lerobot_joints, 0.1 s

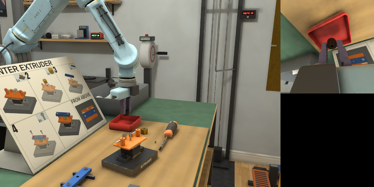R joints 5 42 14 109 -27 36 23, 548 38 75, 0 0 -100, -22 -97 0, 23. Torso joints 577. Base. Camera 907 -843 361, -32 92 -23, 94 33 0
{"j1.pos": 5.5, "j2.pos": 41.8, "j3.pos": 13.6, "j4.pos": 109.2, "j5.pos": -26.6, "j6.pos": 35.9, "j7.pos": 23.4, "grip.pos": 32, "t1.pos": 576.8, "forward.pos": 0.0, "left.pos": 0.0, "turn_left.pos": 0.0}

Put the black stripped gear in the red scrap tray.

{"j1.pos": 4.8, "j2.pos": 42.7, "j3.pos": 13.2, "j4.pos": 109.5, "j5.pos": -26.5, "j6.pos": 34.5, "j7.pos": 24.4, "grip.pos": 1, "t1.pos": 576.8, "forward.pos": 0.0, "left.pos": -0.1, "turn_left.pos": 0.0}
